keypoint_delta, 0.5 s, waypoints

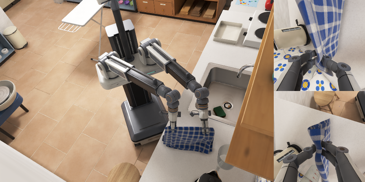R 13 1229 627, -7 94 -34, 11 35 93, 0, tips 0 -14 144, 12 3 145, -12 4 146. L 209 1264 608, 2 74 -67, 18 66 73, 0, tips 0 6 145, 12 -7 145, -12 -6 147. Camera 2336, -14 78 61, 98 17 0

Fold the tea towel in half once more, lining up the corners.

R520521531488506519490501511t500527485i500480489m500478488 L519515517488504503482498497t500471481i500521489m500524486
